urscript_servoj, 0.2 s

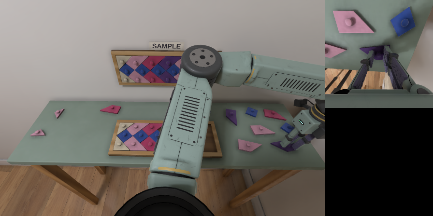R joints 7 104 92 96 76 86 -108, 526 -437 27, 0 0 -100, 9 -100 0, 24. Torso joints 582. Base. Camera 235 2 510, 67 2 -74, 3 -100 0
servoj([0.1221, 1.8164, 1.6078, 1.6749, 1.3307, 1.5091, -1.8778])
rq_move(203)
set_torso([0.582])
set_base([0.000, 0.000, 0.0000])

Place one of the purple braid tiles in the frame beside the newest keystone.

servoj([0.1225, 1.8168, 1.6076, 1.6772, 1.3305, 1.5087, -1.8803])
rq_move(254)
